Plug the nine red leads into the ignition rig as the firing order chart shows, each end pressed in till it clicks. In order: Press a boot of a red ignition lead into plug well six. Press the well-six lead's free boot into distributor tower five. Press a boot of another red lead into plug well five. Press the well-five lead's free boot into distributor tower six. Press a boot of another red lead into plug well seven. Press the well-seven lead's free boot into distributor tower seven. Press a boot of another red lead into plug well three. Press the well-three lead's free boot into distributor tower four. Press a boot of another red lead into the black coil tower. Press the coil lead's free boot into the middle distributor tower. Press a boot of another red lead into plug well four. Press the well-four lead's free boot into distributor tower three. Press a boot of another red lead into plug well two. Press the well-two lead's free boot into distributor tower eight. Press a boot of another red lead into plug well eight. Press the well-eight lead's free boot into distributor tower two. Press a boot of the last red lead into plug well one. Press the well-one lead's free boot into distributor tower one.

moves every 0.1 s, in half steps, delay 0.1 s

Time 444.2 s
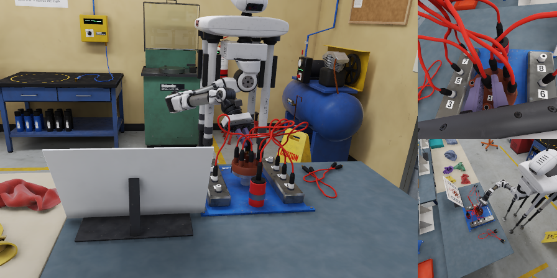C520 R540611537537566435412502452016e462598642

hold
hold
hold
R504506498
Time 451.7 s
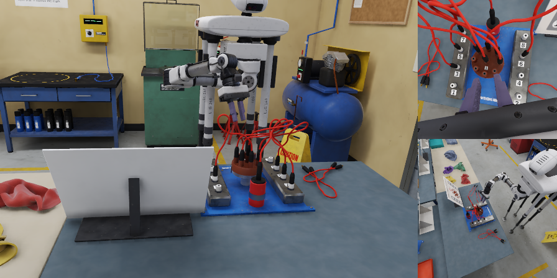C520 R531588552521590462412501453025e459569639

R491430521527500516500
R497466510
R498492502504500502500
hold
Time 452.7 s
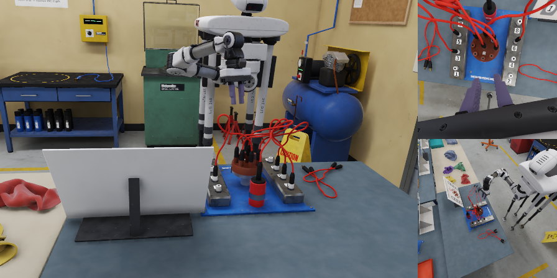C520 R529576556512597477412500453025e463551632

B478474500
B474468500
B470464501
B468461501
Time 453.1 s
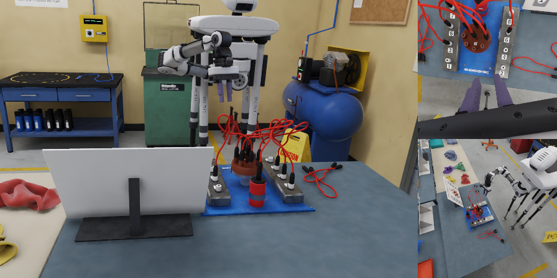C520 R516576564512597477412500453025e453551639

B466459500
B466459500
B467461500
B471464500
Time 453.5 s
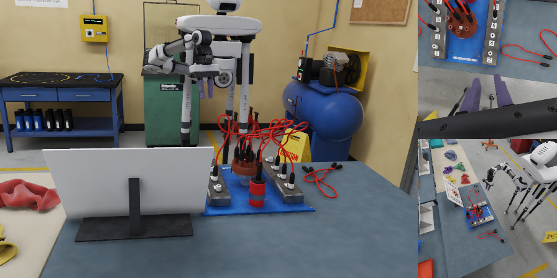C520 R497576576513596477412500453025e434551650

B475469500
B479475501
B484482501
B491489500
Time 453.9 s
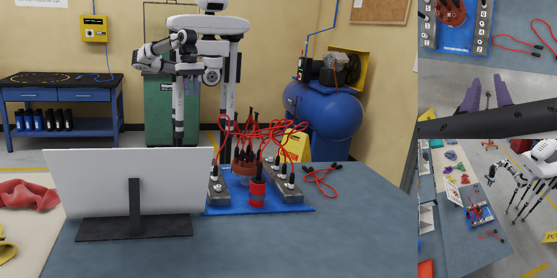C520 R484576584513596477412500453025e419551659

hold
hold
hold
hold
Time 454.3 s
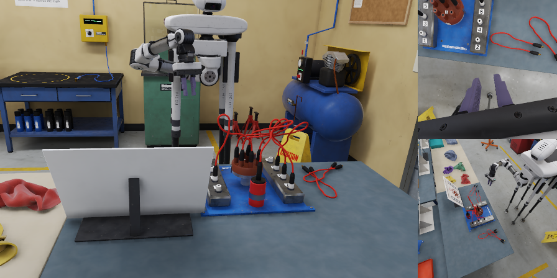C520 R482576585513597477412500453025e416551661

hold
hold
hold
hold
R538512501500506500507
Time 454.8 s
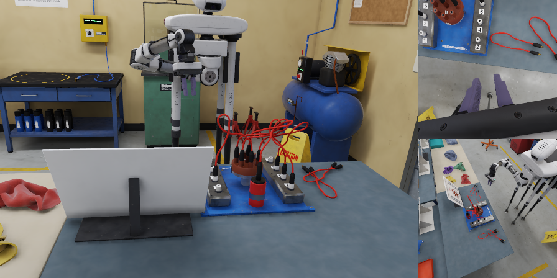C520 R482576585512597477412500453025e416551661

R578526501502514500500
R612538501504524502500e542464433
R624542502504530502500e557454422
R629542504506532504500e572454411
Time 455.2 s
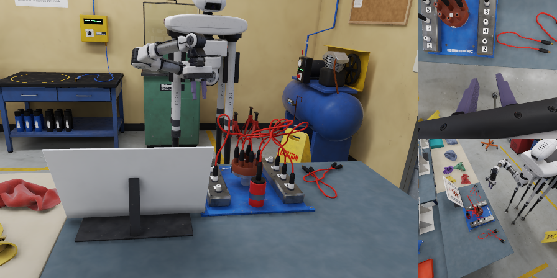C520 R496581585510597477408501462032e421548652

R630542501508532501500e586470400
R632542499510532501500e595500390
R630544501512532501500e605510393
R630546501514534501500e614504406
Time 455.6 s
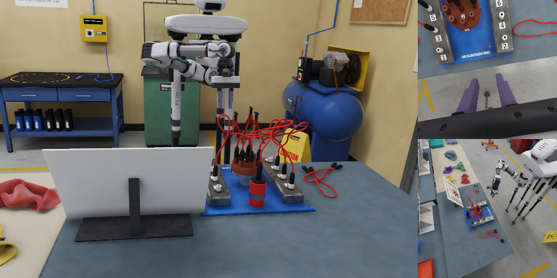C520 R523590585503598481401500484032e438542632

R631544503516534501500e621500420
R631542503516532499500e624510430
R630542501518532497500e620520440
R630544501520532497500e621532448
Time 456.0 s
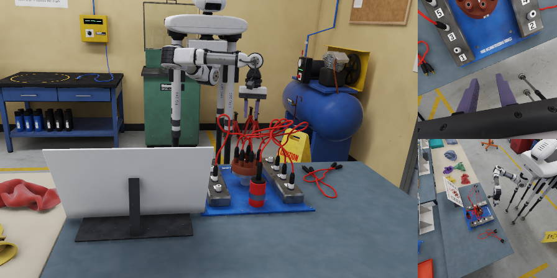C520 R550599586499600492400500508032e463543614

R630544501522534495500e619538458
R630544501522534493500e614544468
R630544499521532491500e611550477
R630546501523532488500e607554485
